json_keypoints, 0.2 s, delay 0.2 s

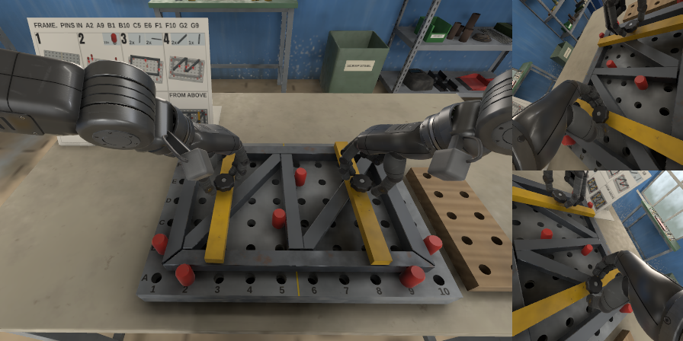R 418 -194 106, 0 0 -100, 76 65 0, 40, tips 14 19 124, 24 74 125, 7 74 125, -10 40 66, -21 39 60. L 420 58 104, 0 0 -100, -72 70 0, 40, tips 15 -20 124, 24 -74 126, 7 -74 126, -10 -40 66, -22 -39 60. Base. Head 0 41. Camera 139 -1 442, 67 0 -74, 0 -100 0
{"right": {"points": [417.9, -194.0, 226.1, 395.5, -213.2, 106.0, 440.5, -174.3, 106.2], "thumb": [14.4, 19.4, 124.4], "index": [23.6, 74.2, 125.1], "middle": [6.6, 73.6, 125.3], "ring": [-9.8, 40.5, 65.7], "little": [-21.4, 38.7, 59.8]}, "left": {"points": [420.0, 57.3, 224.3, 398.4, 78.3, 104.4, 441.2, 36.9, 104.2], "thumb": [14.9, -19.7, 124.3], "index": [24.2, -74.1, 125.6], "middle": [6.6, -74.5, 125.5], "ring": [-10.2, -40.1, 65.7], "little": [-21.6, -39.2, 59.5]}, "base": [0.0, 0.0, 0.000], "head": [0.000, 0.709]}

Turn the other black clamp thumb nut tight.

{"right": {"points": [419.3, -193.1, 224.9, 412.6, -222.6, 105.1, 424.6, -164.4, 104.8], "thumb": [14.6, 19.4, 124.4], "middle": [6.6, 73.1, 125.3], "ring": [-9.8, 40.5, 65.4], "little": [-21.0, 39.2, 59.5]}, "left": {"points": [419.8, 56.6, 224.6, 390.6, 60.5, 104.5, 449.8, 53.6, 104.7], "thumb": [15.0, -19.1, 124.4], "index": [24.2, -74.7, 125.5], "middle": [6.6, -75.0, 125.5], "ring": [-10.3, -40.1, 65.6], "little": [-21.6, -39.4, 59.6]}, "base": [-0.1, 0.0, 0.000], "head": [0.002, 0.709]}
